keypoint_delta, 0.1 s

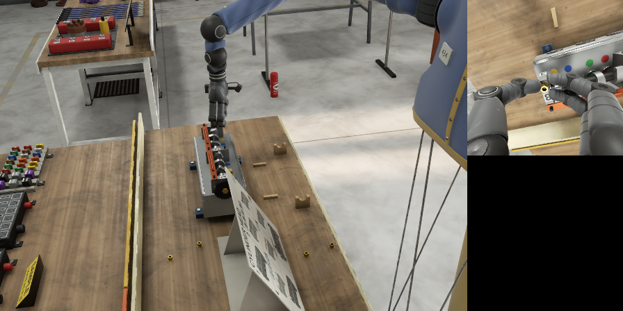R -96 910 1713, 0 100 0, -20 0 -98, 12, tips 0 -18 158, 15 16 160, -15 17 160. Base. Camera 1081, -3 52 85, 100 5 0

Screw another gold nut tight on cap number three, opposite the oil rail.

R500500504488500499513500499t500500500i500500499m500500500 B500500500
